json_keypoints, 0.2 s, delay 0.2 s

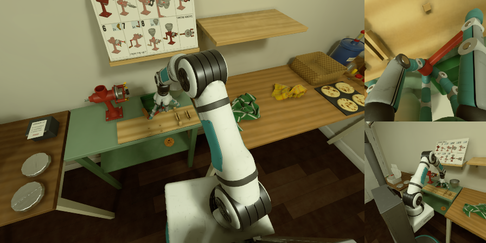R 659 195 62, 12 11 -99, 91 38 15, 12, tips 0 -13 145, 97 -32 142, 7 12 146, -7 13 145, -103 -33 138. Base. Head -9 54. Camera 16 176 789, 58 -10 -81, -16 -99 0
{"arm": {"points": [644.8, 182.8, 180.4, 644.6, 189.4, 59.6, 673.3, 201.5, 64.3], "thumb": [0.0, -12.9, 144.8], "index": [96.7, -31.5, 142.1], "middle": [6.9, 12.4, 146.2], "ring": [-6.6, 12.7, 145.2], "little": [-103.2, -33.2, 137.5]}, "base": [0.0, 0.0, 0.000], "head": [-0.162, 0.941]}

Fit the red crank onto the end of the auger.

{"arm": {"points": [646.9, 144.5, 213.8, 650.7, 118.7, 95.6, 679.7, 132.1, 98.0], "thumb": [0.0, 14.9, 124.1], "index": [99.1, -32.5, 140.5], "middle": [-6.0, -13.2, 125.7], "ring": [4.8, -10.9, 127.7], "little": [-93.6, -30.1, 143.8]}, "base": [-0.2, -0.1, 0.000]}
